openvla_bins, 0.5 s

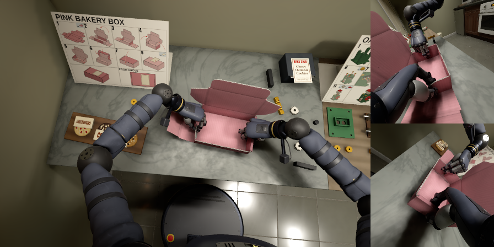R 262 55 933, 2 23 97, -98 -20 7, 14, tips 16 31 123, 23 59 123, 6 60 122, -10 42 51, -22 42 51. L 44 19 927, 11 55 83, -99 -2 15, 0, tips 16 -39 124, 24 -52 125, 7 -52 125, -10 -43 56, -22 -42 51. Base. Camera 947, 1 -26 -97

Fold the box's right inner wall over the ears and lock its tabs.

126 124 113 129 122 130 38 128 128 128 128 128 128 128 128 128 127 129 130 128 128 128 128 128 128 128 128 128 0 128 128 128 128 128 128 128 128 128 128 128 128 128 128 128 128 128 128
